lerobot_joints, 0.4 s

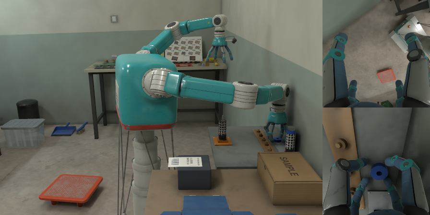R joints 74 51 -72 77 -94 83 -81, 550 -284 14, -1 -1 -100, 52 -86 0, 48, tips 0 -31 123, 31 0 123, 0 31 123, -30 0 123. L joints 113 66 -85 86 -65 99 -46, 489 275 295, 0 0 -100, 0 -100 0, 126, tips 0 73 123, 73 0 123, 0 -73 123, -73 0 123. Torso joints 372. Base. Camera -206 -1588 583, 18 95 -28, 98 -19 -4
{"right_j1.pos": 73.8, "right_j2.pos": 51.5, "right_j3.pos": -71.6, "right_j4.pos": 77.4, "right_j5.pos": -94.1, "right_j6.pos": 83.0, "right_j7.pos": -80.7, "right_grip.pos": 38, "right_thumb_x.pos": 0.0, "right_thumb_y.pos": -30.7, "right_thumb_z.pos": 122.7, "right_index_x.pos": 30.9, "right_index_y.pos": 0.0, "right_index_z.pos": 123.1, "right_middle_x.pos": 0.0, "right_middle_y.pos": 30.8, "right_middle_z.pos": 123.2, "right_ring_x.pos": -30.5, "right_ring_y.pos": 0.0, "right_ring_z.pos": 122.8, "left_j1.pos": 112.7, "left_j2.pos": 66.0, "left_j3.pos": -85.0, "left_j4.pos": 86.2, "left_j5.pos": -64.6, "left_j6.pos": 98.7, "left_j7.pos": -45.5, "left_grip.pos": 100, "left_thumb_x.pos": 0.0, "left_thumb_y.pos": 72.7, "left_thumb_z.pos": 123.1, "left_index_x.pos": 72.8, "left_index_y.pos": 0.0, "left_index_z.pos": 123.1, "left_middle_x.pos": 0.0, "left_middle_y.pos": -72.8, "left_middle_z.pos": 123.1, "left_ring_x.pos": -72.8, "left_ring_y.pos": 0.0, "left_ring_z.pos": 123.1, "t1.pos": 372.4, "forward.pos": 0.0, "left.pos": 0.0, "turn_left.pos": 0.0}

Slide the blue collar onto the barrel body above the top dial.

{"right_j1.pos": 73.9, "right_j2.pos": 51.1, "right_j3.pos": -71.6, "right_j4.pos": 76.5, "right_j5.pos": -94.1, "right_j6.pos": 82.9, "right_j7.pos": -81.2, "right_grip.pos": 37, "right_thumb_x.pos": 0.0, "right_thumb_y.pos": -29.3, "right_thumb_z.pos": 122.7, "right_index_x.pos": 29.0, "right_index_y.pos": 0.0, "right_index_z.pos": 123.1, "right_middle_x.pos": 0.0, "right_middle_y.pos": 28.9, "right_middle_z.pos": 123.2, "right_ring_x.pos": -28.6, "right_ring_y.pos": 0.0, "right_ring_z.pos": 122.8, "left_j1.pos": 112.7, "left_j2.pos": 66.0, "left_j3.pos": -85.0, "left_j4.pos": 86.2, "left_j5.pos": -64.6, "left_j6.pos": 98.7, "left_j7.pos": -45.5, "left_grip.pos": 100, "left_thumb_x.pos": 0.0, "left_thumb_y.pos": 72.7, "left_thumb_z.pos": 123.1, "left_index_x.pos": 72.8, "left_index_y.pos": 0.0, "left_index_z.pos": 123.1, "left_middle_x.pos": 0.0, "left_middle_y.pos": -72.8, "left_middle_z.pos": 123.1, "left_ring_x.pos": -72.8, "left_ring_y.pos": 0.0, "left_ring_z.pos": 123.1, "t1.pos": 372.4, "forward.pos": 0.0, "left.pos": 0.0, "turn_left.pos": 0.0}
